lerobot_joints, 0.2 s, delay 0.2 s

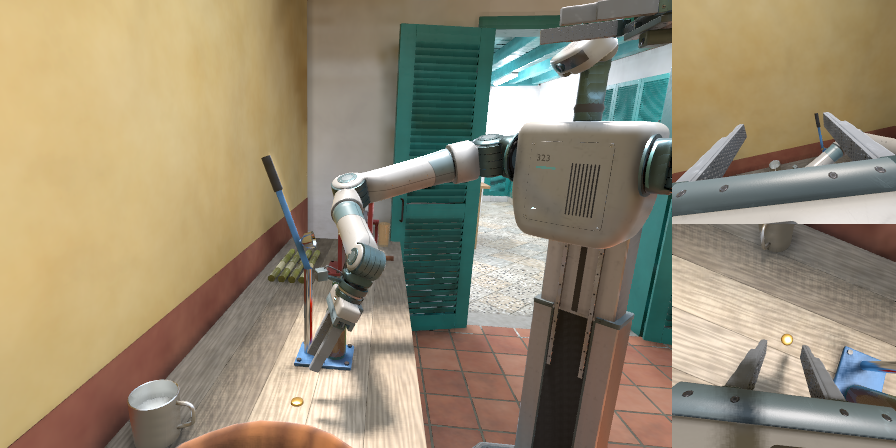R joints 73 37 -98 96 -133 77 100, 694 -261 125, 38 -23 -90, -51 -86 1, 56. L joints 93 46 -29 138 -101 68 50, 453 84 811, 60 -80 -8, -80 -60 1, 128. Torso joints 861. Camera 1174 419 640, -60 -76 -23, -79 62 2
{"right_j1.pos": 72.8, "right_j2.pos": 36.8, "right_j3.pos": -98.2, "right_j4.pos": 95.6, "right_j5.pos": -133.4, "right_j6.pos": 76.5, "right_j7.pos": 99.9, "right_grip.pos": 44, "left_j1.pos": 92.8, "left_j2.pos": 46.3, "left_j3.pos": -28.9, "left_j4.pos": 138.3, "left_j5.pos": -100.5, "left_j6.pos": 67.7, "left_j7.pos": 49.9, "left_grip.pos": 100, "t1.pos": 861.5}

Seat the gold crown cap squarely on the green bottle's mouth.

{"right_j1.pos": 68.3, "right_j2.pos": 35.1, "right_j3.pos": -99.2, "right_j4.pos": 83.8, "right_j5.pos": -135.4, "right_j6.pos": 66.6, "right_j7.pos": 95.2, "right_grip.pos": 44, "left_j1.pos": 92.9, "left_j2.pos": 46.3, "left_j3.pos": -28.9, "left_j4.pos": 138.2, "left_j5.pos": -100.5, "left_j6.pos": 67.8, "left_j7.pos": 49.9, "left_grip.pos": 100, "t1.pos": 860.8}
